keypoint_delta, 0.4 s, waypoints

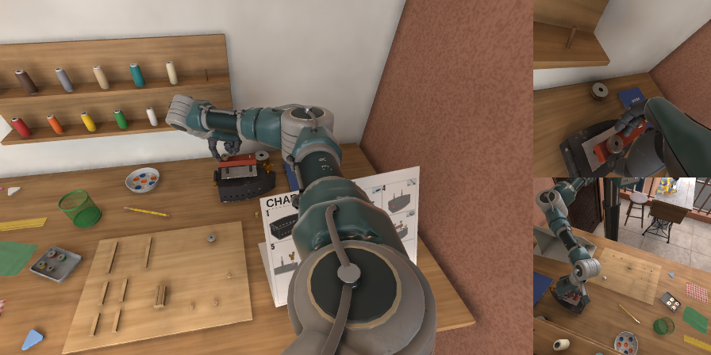R -131 525 632, 1 100 0, 75 -1 66, 34, tips 14 22 124, 24 70 125, 7 71 125, -10 41 61, -22 41 54. Base. Head -60 45. Camera 704, 0 71 71, 100 0 0

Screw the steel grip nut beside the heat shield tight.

R501500500525500488477501510t500500500i500500500m500500500r500500503l501498504 B500500500
